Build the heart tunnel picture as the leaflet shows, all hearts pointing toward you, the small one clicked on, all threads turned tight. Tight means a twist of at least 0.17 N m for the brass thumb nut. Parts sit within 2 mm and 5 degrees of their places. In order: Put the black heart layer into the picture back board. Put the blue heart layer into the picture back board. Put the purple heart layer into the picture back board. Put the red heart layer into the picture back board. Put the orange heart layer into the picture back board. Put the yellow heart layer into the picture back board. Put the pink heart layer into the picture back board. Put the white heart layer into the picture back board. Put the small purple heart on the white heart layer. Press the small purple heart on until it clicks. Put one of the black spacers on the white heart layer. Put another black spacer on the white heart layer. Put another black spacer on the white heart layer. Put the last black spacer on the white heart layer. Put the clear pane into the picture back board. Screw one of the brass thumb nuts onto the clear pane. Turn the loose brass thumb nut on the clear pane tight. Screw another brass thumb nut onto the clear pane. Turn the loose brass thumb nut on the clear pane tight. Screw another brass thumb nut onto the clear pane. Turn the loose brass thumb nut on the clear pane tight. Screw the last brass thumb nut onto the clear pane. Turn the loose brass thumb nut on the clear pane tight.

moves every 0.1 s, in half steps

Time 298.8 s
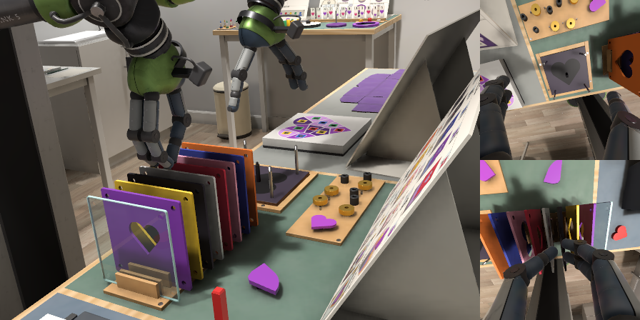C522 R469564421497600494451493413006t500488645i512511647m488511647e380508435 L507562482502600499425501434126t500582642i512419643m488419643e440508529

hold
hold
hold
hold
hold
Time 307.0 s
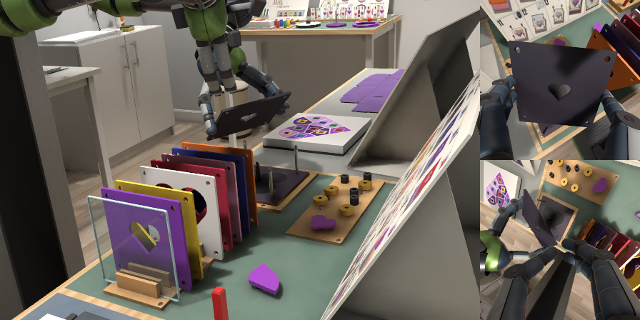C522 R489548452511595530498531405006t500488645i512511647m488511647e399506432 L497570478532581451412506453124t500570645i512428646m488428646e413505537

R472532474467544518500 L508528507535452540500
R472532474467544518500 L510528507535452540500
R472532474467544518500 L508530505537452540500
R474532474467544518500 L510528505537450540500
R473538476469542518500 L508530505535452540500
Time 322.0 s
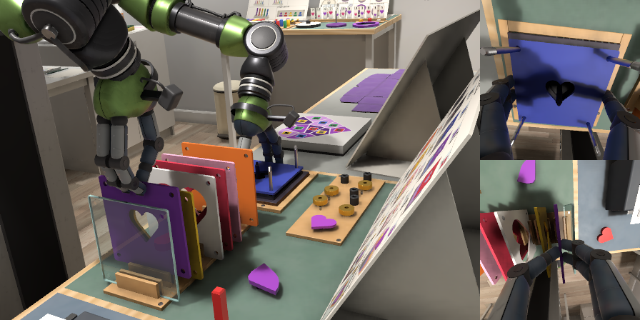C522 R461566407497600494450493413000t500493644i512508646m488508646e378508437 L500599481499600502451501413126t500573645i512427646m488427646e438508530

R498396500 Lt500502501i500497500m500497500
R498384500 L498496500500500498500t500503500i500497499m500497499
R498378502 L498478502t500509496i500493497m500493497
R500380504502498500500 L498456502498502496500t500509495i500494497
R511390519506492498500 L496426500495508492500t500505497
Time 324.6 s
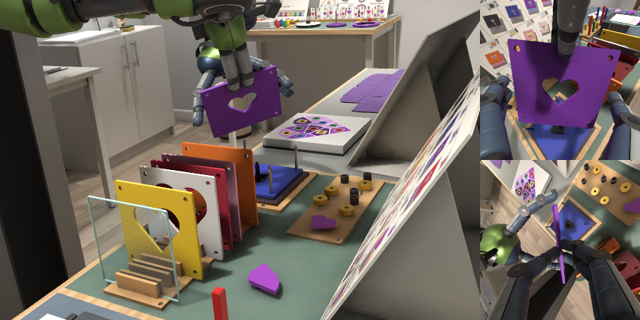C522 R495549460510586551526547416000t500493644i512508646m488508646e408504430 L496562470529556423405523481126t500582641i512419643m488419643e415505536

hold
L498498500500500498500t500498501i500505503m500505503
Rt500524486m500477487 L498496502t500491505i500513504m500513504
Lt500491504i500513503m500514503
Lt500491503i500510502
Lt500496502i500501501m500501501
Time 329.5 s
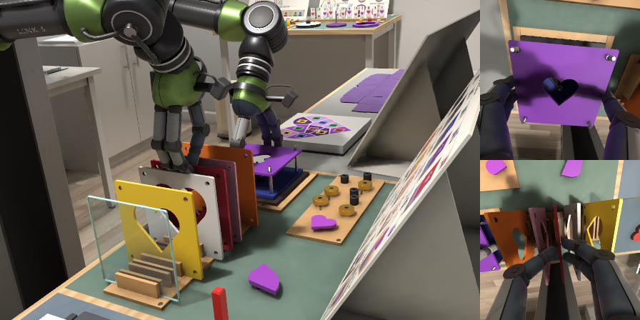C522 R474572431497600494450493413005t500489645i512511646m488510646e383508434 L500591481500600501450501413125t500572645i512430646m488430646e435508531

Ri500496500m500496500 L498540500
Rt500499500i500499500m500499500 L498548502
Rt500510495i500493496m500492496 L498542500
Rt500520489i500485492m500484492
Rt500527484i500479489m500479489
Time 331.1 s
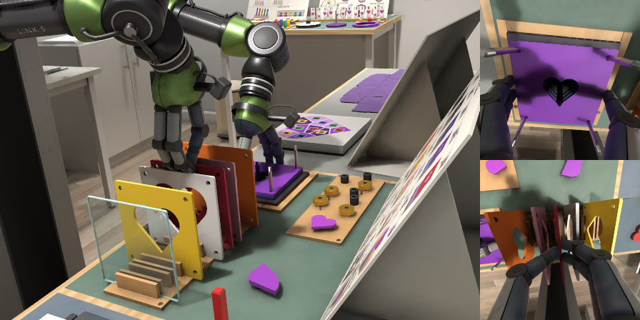C522 R474571431497600494450493413000t500493644i512507646m488507646e383508434 L500600481499600502450501413126t500576644i512426646m488426646e438508530

L498478500498500498500t500508496i500492496m500492496
R498494500 L498456500498502496500t500506497i500494497m500494497
R498474500 L496426500493508492500
R498444502 L492410497489516485500
R498402502 L490412495479526477500
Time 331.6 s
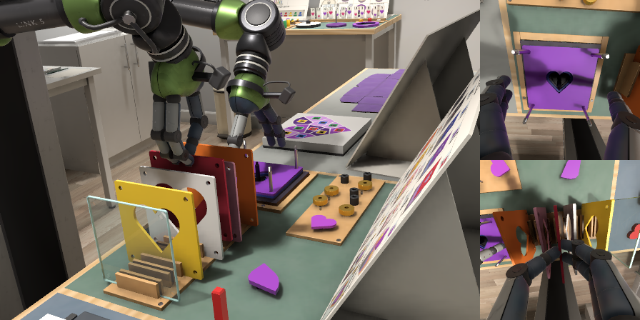C522 R474566431497600494450493413000t500493644i512507646m488507646e382508434 L500587481504600497445500416126t500582641i512420643m488419643e433508532

R498366502 L486428493472536468500
R500342502500498500500 L486442493466542464500
R504340506504494498500 L487448491464546462500
R518376525514480493500 L487450491464546462500
R535422544527462486500 L487452489464546462500
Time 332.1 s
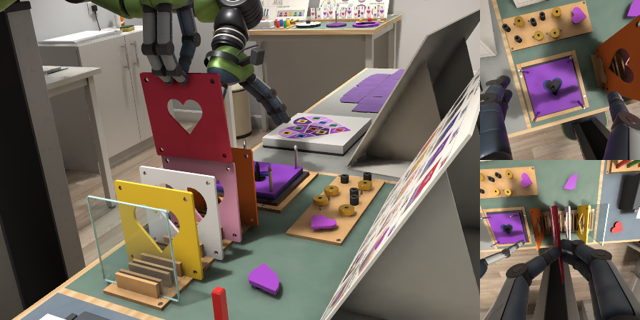C522 R476537433500600498456498410000t500493644i512507646m488507646e387508434 L498575478525592469422500437126t500582641i512420643m488419643e420506537

R548466561537448478500 L487452491465546460500
R556488568544442475500 L489452491465546460500
R558506570546440475500t500523486m500479488 L489450491465546460500
R558522570546440475500 L489452489464546462500
R558556570544442475500 L489454487464546462500
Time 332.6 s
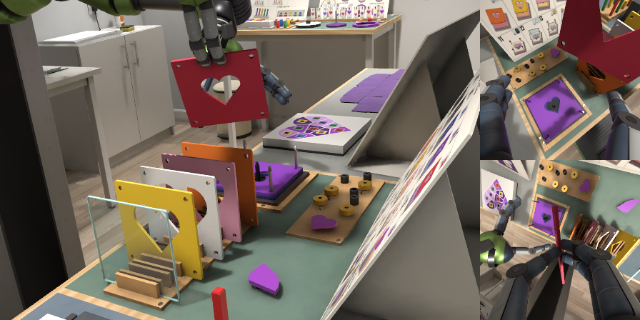C522 R488537448511594531499531405000t500493644i512507646m488507646e398507431 L496565476533571438407512465126t500582641i512420643m488419643e412505537

R554582568542446475500 L491460485468544464500
R538576563531458480500 L498480476476532472500
R520550555521472487500 L506500468485520483500
R506522536510486493500 L506508472
L503506484
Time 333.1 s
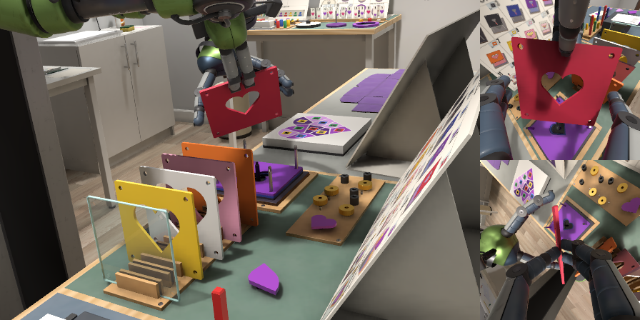C522 R495548460510586550525547415000t500493644i512508646m488507646e408504430 L496562470529556423405523480126t500582641i512420643m488419643e415505536

R496500506502498498500
L498500500500500498500
L498498500
hold
hold
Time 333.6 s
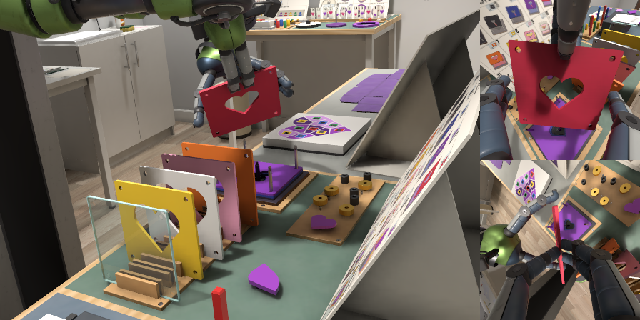C522 R495548460511585551526547416000t500493644i512508646m488507646e408504430 L496562470530556423405523480126t500582641i512420643m488419643e415505536

L498498502t500495503i500505503m500505503
R498500500 L496496502500502502500t500487504i500513504m500513504
Lt500487503i500513503m500513503
L496498502i500510501m500510501
Rt500523487i500479489m500479489 Lt500492503i500505502m500505502
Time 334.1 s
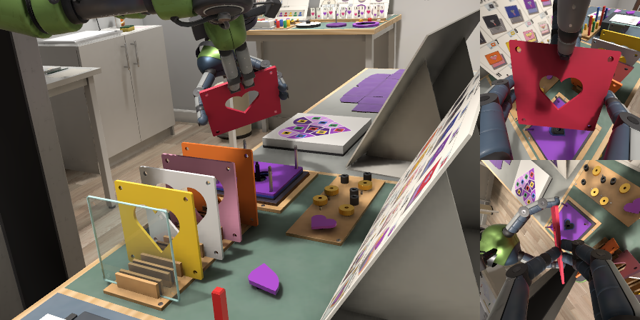C522 R495549460511585551526547416000t500493644i512508646m488507646e408504430 L496562470529556423404523481126t500574643i512429645m488429645e415505536

Lt500479507i500514505m500515505
Lt500466507i500525506m500525506
Lt500463506i500529506m500529506
hold
Lm500529506
Rt500512494i500489495m500489495
Rt500501500i500499500m500499500
R498498500500502498500t500499500i500501500m500501500
Ri500501500m500501500
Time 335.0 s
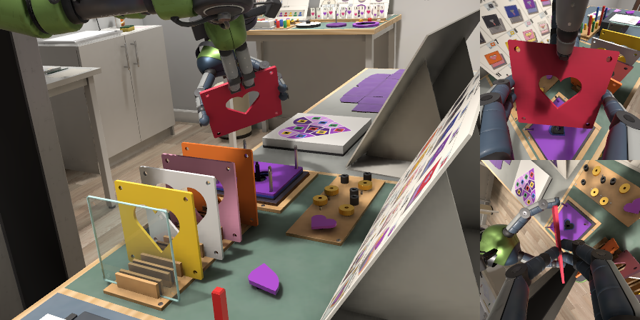C522 R495549460511585551526547416001t500491644i512509646m488509646e408504430 L496562470529556423404523481125t500571645i512429646m488429646e415505536

R496492496t500500499 L497502510500498500500
R495480490500500500500 L496512528502496502500
R491474481496504504500m500499499 L496522538509488511500
R486478475487516509500m500500499 L498528534519474521500
R482492475479528515500t500499501i500501500m500501500 L501530522528462530500
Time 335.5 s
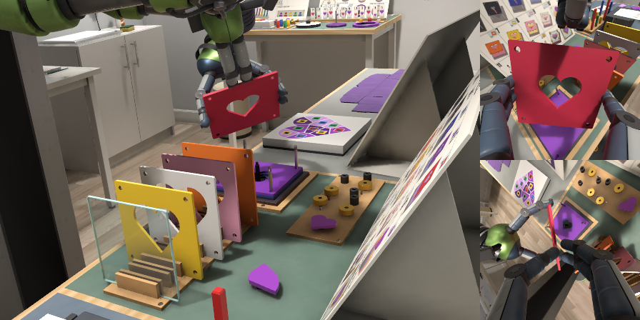C522 R494545457511587549523545414001t500491643i512509646m488509646e407505430 L496565475530561427405518476125t500571645i512429646m488429646e414505535

R477510479473538516500t500498502m500502501 L503530514534454536500
R477522484469542518500t500497502m500502501 L505528508536452538500
R477530486467544518500i500501501 L507528508535450540500
R479530487467544518500i500501500 L508528507536450538500
R479532487467544518500i500501500 L508530507536450538500
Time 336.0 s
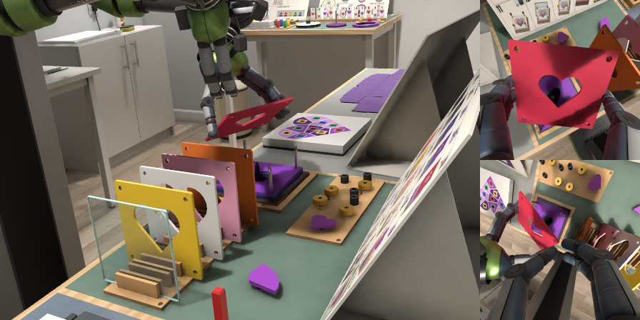C522 R490549453510596528494528404006t500488645i512511647m488511646e397507433 L497571478531583453413504450125t500571645i512429646m488429646e415505537

R479532487469546518500 L508530507536450538500
R479532487469546518500 L509530509535450540500
R479534487469544518500 L507530508535450540500
R481540489469540516500 L507530508535452540500
R485544491475532512500 L506532506530458534500
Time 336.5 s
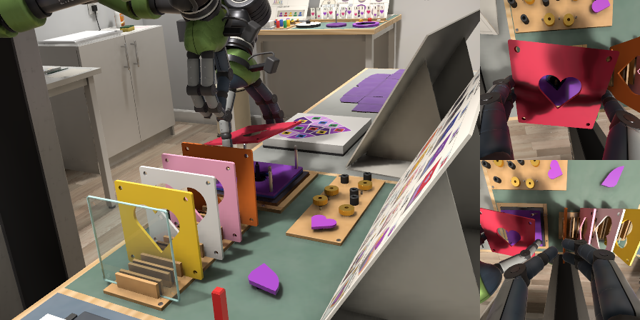C522 R486557449500600501458501409006t500488646i512511646m488511646e392507434 L499579480513599489439499420125t500571645i512429646m488429646e426507536

R488546493 L506536504522470525500
R494536498494508504500 L502532504513482515500
R496520500 L500520502
hold
hold
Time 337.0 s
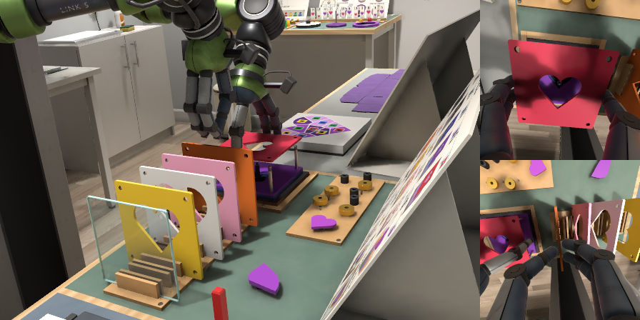C522 R485564448496600494451493413006t500488646i512511646m488511646e391507435 L500585481502600500451501413125t500571645i512429646m488429646e432508533

hold
R498500500
R498502500 L498500500
R498516500 L498510500502500500500
R496528500 L498522500
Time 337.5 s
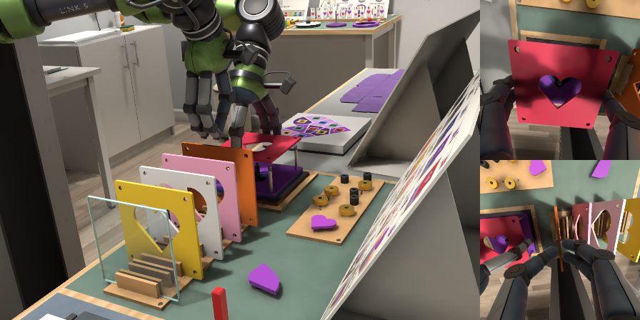C522 R484565448496600494451493413006t500488646i512511646m488511646e391507435 L500585481502600501451501413125t500571645i512429646m488429646e432508533

R496538500 L498530500
R496538500 L498532500
R498526500 L498522500
hold
hold
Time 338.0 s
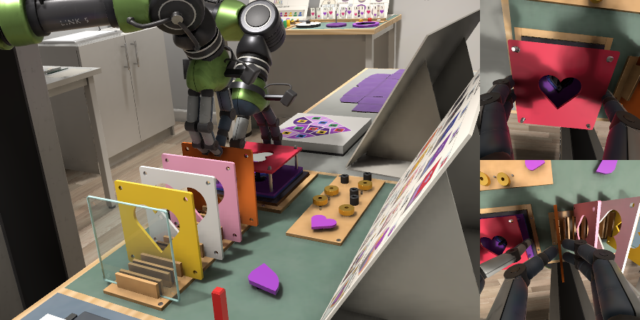C522 R484571448496600494451493413006t500488646i512511646m488511646e391507435 L500590481501600501451501413126t500571645i512429646m488428646e434508532

R498500500 Lt500466506i500530506m500530506
hold
hold
L498492500
L498482500
L498480500500500498500
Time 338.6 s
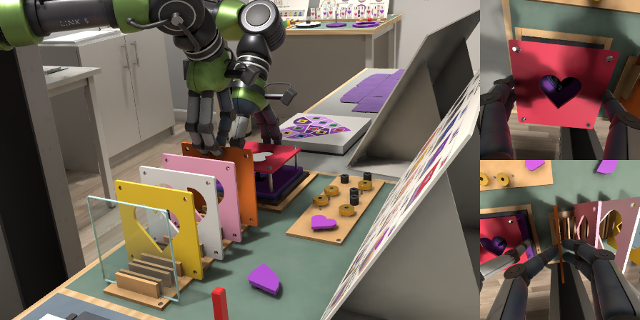C522 R484572448496600494451493413006t500488646i512511646m488511646e391507435 L500590481501600501451501413125t500572645i512429647m488429647e433508532

hold
hold
L496496500500500500500
L498498500
hold
hold
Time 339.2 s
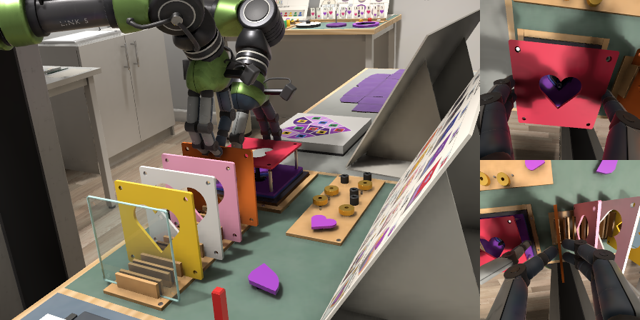C522 R484572448496600494451493413006t500488646i512511646m488511646e391507435 L500588481502600500451501413125t500572645i512429647m488429647e433508533

hold
L498504502502500498500
L498516502
L498522502
hold
hold
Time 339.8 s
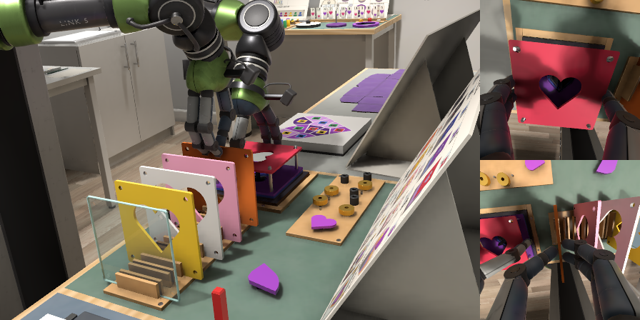C522 R484571448497600494451493413006t500488646i512511646m488511646e391507435 L500590481502600501451502413126t500572645i512429647m488429647e433508532

hold
hold
L498492500
L498482500
L498480500
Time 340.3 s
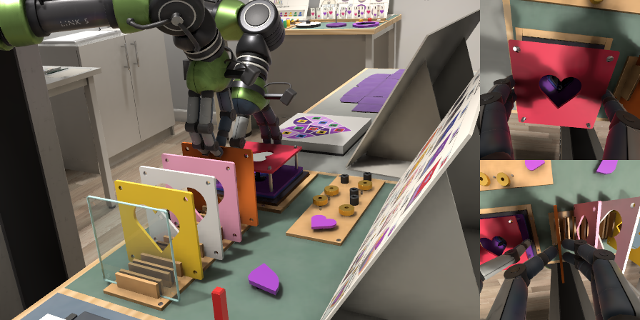C522 R484572448496600494451493413006t500488646i512511646m488511646e391507435 L500589481502600501451502413125t500572645i512429647m488429647e433508532

L498484500500500500500
hold
hold
hold
hold
L500500502
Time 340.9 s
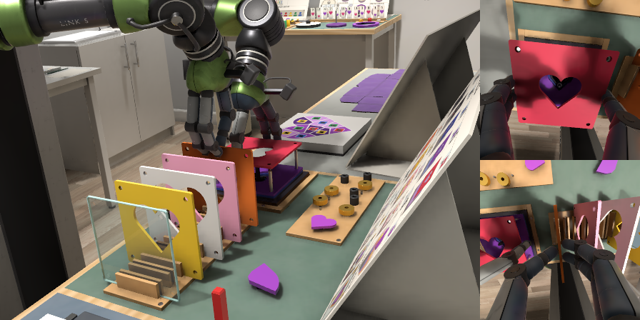C522 R484572448496600494451493413006t500488646i512511646m488511646e391507435 L500588481502600501451502413125t500572645i512429647m488429647e433508533

L500502502502500500500
L500512502
L498522500
L498520500
hold
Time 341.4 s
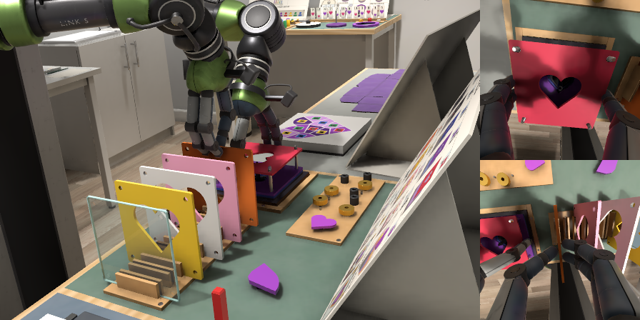C522 R484572448496600494451493413006t500488646i512511646m488511646e391507435 L500591481502600502451502413125t500572645i512429647m488429647e434508532

hold
hold
hold
Rt500505500i500495500m500495500 L498516502
L498532502
Rt500505500i500495500m500495500 L498544500
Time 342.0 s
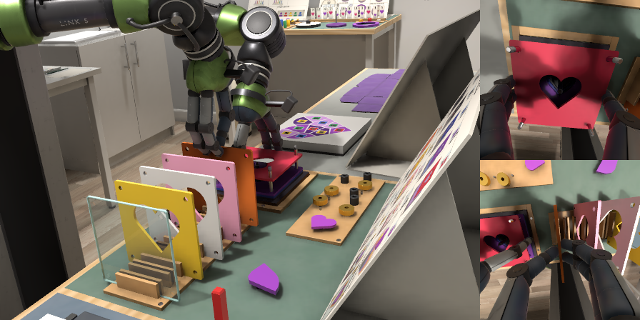C522 R484571448497600494451493413001t500490646i512509647m488509647e391507435 L500594481502600502451502413125t500572645i512429647m488429647e435508532

Rt500505497i500497498m500496498 L498544500
Rt500516491i500489494m500488494 L498530500
Rt500525485i500481490m500481490
Rt500527483i500479489m500478488 L498504500
Rt500526484i500479489
hold
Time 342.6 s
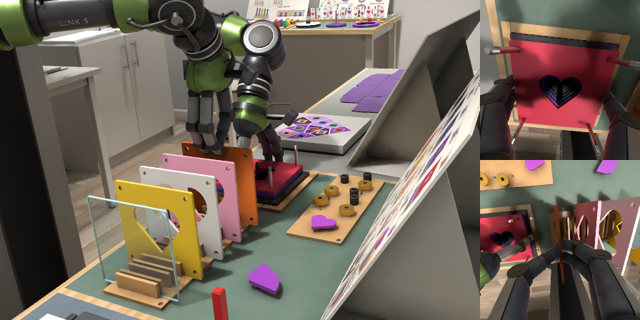C522 R484572448496600494451493413000t500493644i512508646m488507646e391507435 L500599481502600502451502413125t500572645i512429647m488429647e437508531

hold
Lt500483504i500515504m500515504
L498500502500500502500t500499500i500500501m500500501
Lt500501500i500499500m500499500
L498500500502500502500t500502501i500498500m500498500
Lt500503500i500497499m500497499
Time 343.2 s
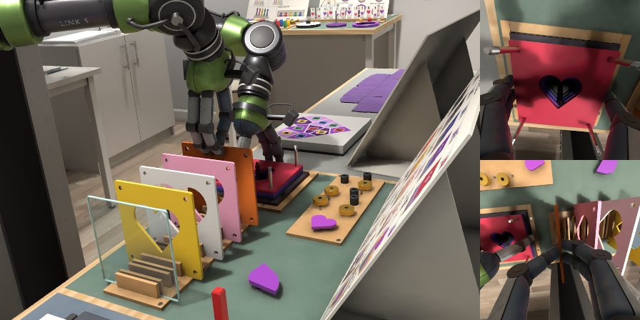C522 R484572448496600494451493413000t500493644i512508646m488507646e391507435 L500599481501600502451502413126t500575645i512426646m488426646e437508530

R498496500 L498496500500500500500t500507497i500493496m500493496
R498484500 L498478502t500508496i500493496m500493496
R498468500 L498456500498500496500t500506497i500495497m500495497
R498440500 L496428498493508492500t500502499i500498499m500498499
R498420502500498498500 L494410496487516485500
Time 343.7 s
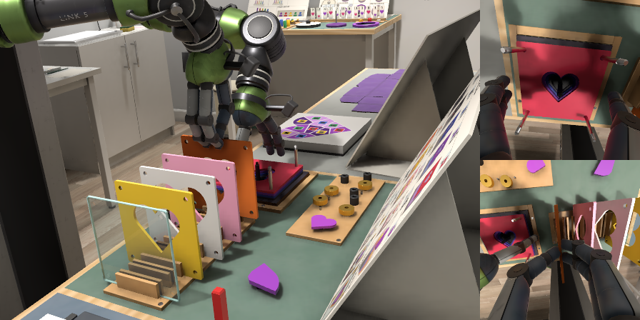C522 R484567448497600494451493413000t500493644i512508646m488507646e391507435 L500593481503600501451502413126t500583641i512419643m488419642e434508532

R504418504508490495500 L488414495479528477500t500499500
R509432509517478489500 L486428493472538468500
R515454513525466486500 L485444491468544464500
R519472513529460484500 L487448491466548462500
R521484515531458482500 L487450489466548462500
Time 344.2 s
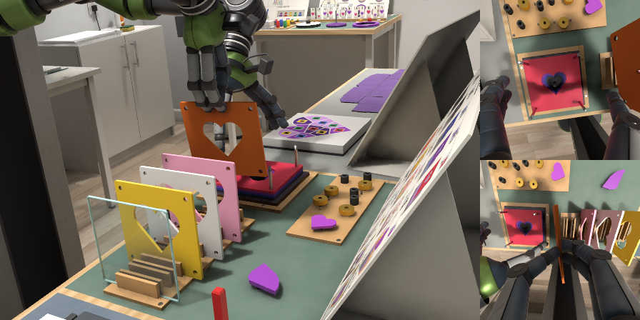C522 R487554450504600506466507406000t500493644i512508646m488507646e392507434 L498578479521595479430500429126t500582641i512419643m488419642e422506537

R521490513531458482500t500524485m500478488 L489450489464548462500
R521490515531458482500 L489452491464546462500
R521490515531456482500 L487452491464546462500
R521490515531456482500 L487452491466546462500
R521490515531456482500 L487452489466548462500
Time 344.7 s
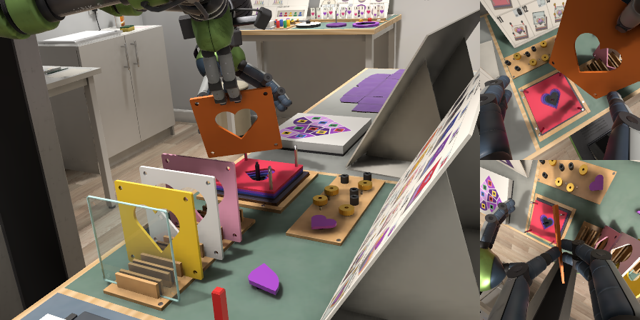C522 R492552454511595531499531405000t500493644i512508646m488507646e400506432 L496568476533578447411507456126t500582641i512419643m488419642e413505538

R521490515531458482500 L491454487466548462500
R519488517529462484500 L493460486466544464500
R511486521521472487500 L500480476476534472500
R500482526512484493500 L504500468485520483500
R495486522 L506508472
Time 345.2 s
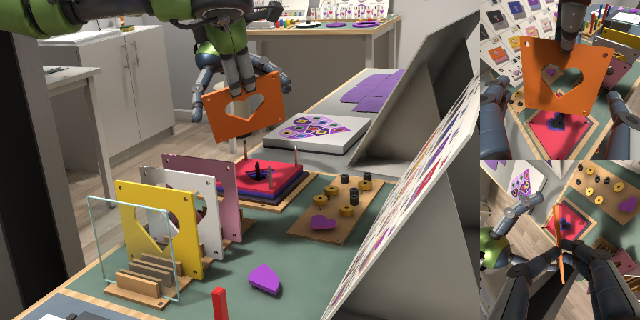C522 R495550458511586550525546415000t500493644i512508646m488507646e408504430 L496561472530558424405522480126t500582641i512419643m488419642e414505536

hold
hold
hold
hold
hold
hold
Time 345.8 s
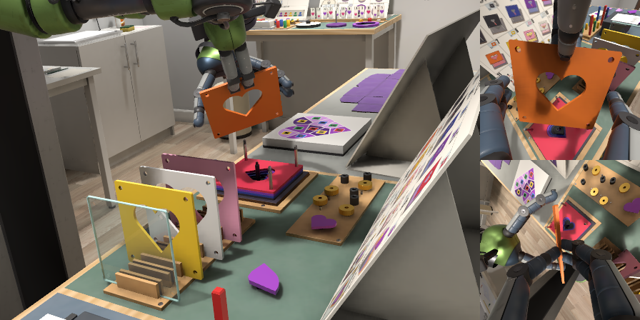C522 R495549460511586551526547415000t500493644i512508646m488507646e408504430 L496562470530557423405523480126t500582641i512419643m488419642e415505536

L498500500498504500500t500497502i500504502m500504502
L498500500498506500500t500489504i500512504m500512504
Lt500489504
Rt500524486i500478488m500477487 Lt500491502i500508502
Lt500493502i500506502m500507502
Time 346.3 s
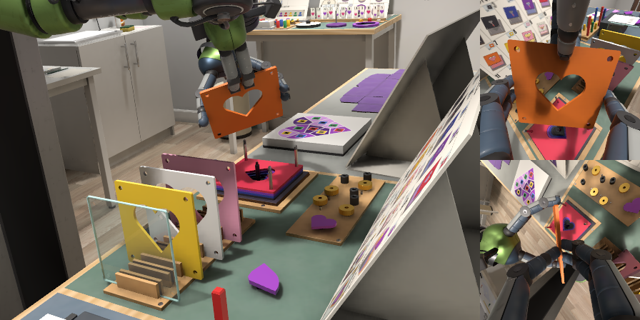C522 R495549460511586551526547415000t500493644i512508646m488507646e408504430 L496562470528556422404523482126t500574644i512428645m488428645e416506535

Lt500480506i500516505m500516505
Lt500467507i500526506m500527506
Lt500463505i500530505m500530505
Lt500464505i500530505m500530505
hold
Rt500512494i500488495m500488494
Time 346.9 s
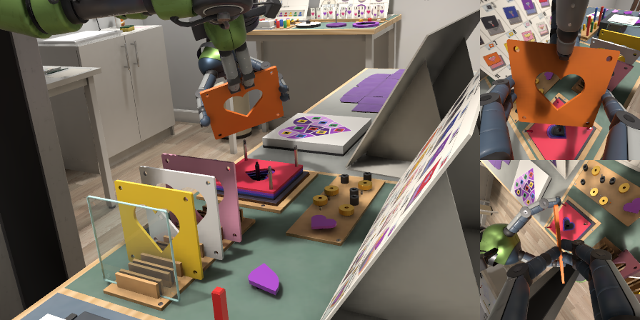C522 R495549460511586551526547415000t500493644i512508646m488507646e408504430 L496562470527556422404523483125t500571645i512429646m488429646e416506535

R498498500500500498500t500500501i500499500m500499500
Rt500499500i500501500m500501500
Rt500499500i500502500m500502500
R496492496 L497504512500498500500
R495480488t500500499 L496512530502496502500
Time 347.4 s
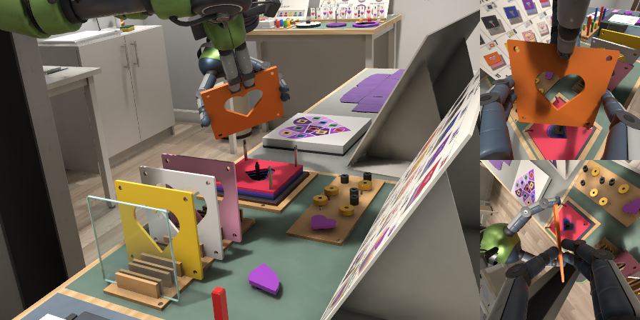C522 R495548460511585551526547415003t500490645i512510646m488510646e408504430 L496562471528556422404523482125t500571645i512429646m488429646e416506535

R486474471496506504500 L497522540509488511500
R471478450489516509500m500501500 L500528534521474521500
R454492431481528513500t500498500 L501530522530460532500
R441510418473536516500t500498501i500501500 L501528512536454538500
R436522412469542518500t500498501m500501500 L503526508537450540500
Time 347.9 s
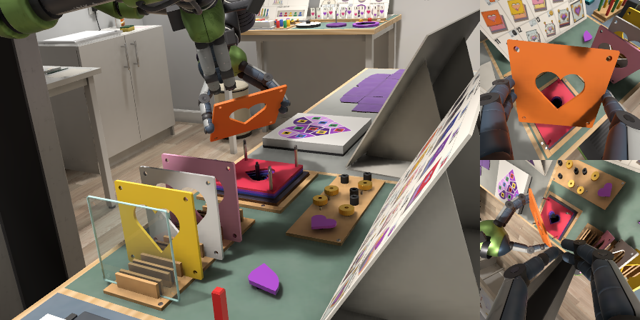C522 R487546447512591539509538408005t500489645i512510646m488511646e400506430 L497569477531574440407509463125t500571645i512429646m488429646e414505536

R434530412467544520500 L505526508538450538500
R436532412467546520500 L505528508538450538500
R436534412467546520500t500499500 L507528508537450540500
R436532412467546520500 L508528507537450540500
R436532412465546520500 L508530507537450540500
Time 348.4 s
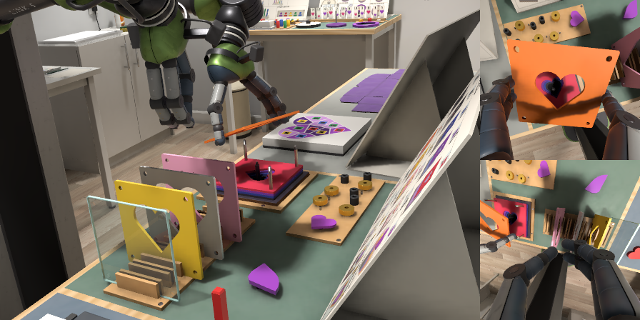C522 R474554427506599513473514405006t500488645i512511646m488511646e386508433 L498576479522594474425499433125t500571645i512429646m488429646e420506537

R439536416467544518500 L507530508537452540500
R443542422469540516500 L507530508537452540500
R454544439475530514500 L507530508534458534500
R472544462483518509500 L506534504524468526500
R487536483 L502532504515480515500
